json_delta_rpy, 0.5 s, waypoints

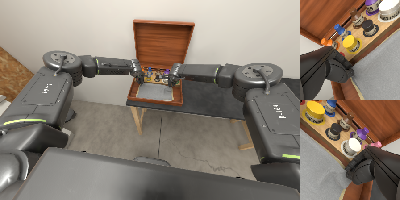R 626 -56 893, -14 0 -99, 99 0 -14, 0, tips 10 38 102, 16 48 105, 3 48 106, -11 41 102, -23 43 92. L 627 140 892, -14 0 -99, -99 0 14, 0, tips 12 -42 101, 14 -50 107, 2 -45 104, -11 -40 102, -23 -42 92. Base. Head 8 55. Camera 127 11 1422, 56 8 -82, 14 -99 0

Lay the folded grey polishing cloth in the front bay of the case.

{"right": {"position": {"x": 7.8, "y": -0.1, "z": -9.3}, "rotation": {"roll": 0.0, "pitch": -0.3, "yaw": -0.1}, "thumb": {"thumb_x": 6.0, "thumb_y": 18.6, "thumb_z": -9.3}, "index": {"index_x": 0.4, "index_y": -14.7, "index_z": -6.2}, "middle": {"middle_x": 0.7, "middle_y": -8.2, "middle_z": -3.9}, "ring": {"ring_x": 0.0, "ring_y": -0.1, "ring_z": 0.0}, "little": {"little_x": -0.3, "little_y": 0.5, "little_z": 0.0}}, "left": {"position": {"x": 7.6, "y": 0.1, "z": -9.0}, "rotation": {"roll": 0.0, "pitch": -0.2, "yaw": 0.1}, "thumb": {"thumb_x": 4.1, "thumb_y": -15.0, "thumb_z": -8.9}, "index": {"index_x": 2.5, "index_y": 19.8, "index_z": -8.0}, "middle": {"middle_x": 1.1, "middle_y": 4.9, "middle_z": -2.6}, "ring": {"ring_x": 0.0, "ring_y": 0.1, "ring_z": 0.0}, "little": {"little_x": 0.1, "little_y": 0.0, "little_z": 0.0}}}
